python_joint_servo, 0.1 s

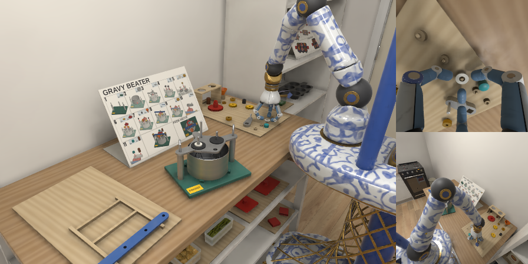R joints -10 29 -26 127 27 29 -147, 414 -76 903, 0 0 -100, -35 94 0, 38, tips 0 -27 133, 23 13 133, -24 13 133. Torso joints 585. Base. Camera -200 1094 1526, 59 -65 -47, -74 -67 0
arm.servo_j([-0.180, 0.514, -0.452, 2.214, 0.472, 0.501, -2.565])
arm.gripper.move(0.038)
arm.move_thumb(0.000, -0.027, 0.133)
arm.move_index(0.023, 0.013, 0.133)
arm.move_middle(-0.024, 0.013, 0.133)
torso.move(0.585)
base.move(0.000, 0.000, 0.000)

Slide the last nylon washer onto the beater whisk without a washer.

arm.servo_j([-0.156, 0.536, -0.426, 2.216, 0.493, 0.472, -2.585])
arm.move_middle(-0.023, 0.013, 0.133)
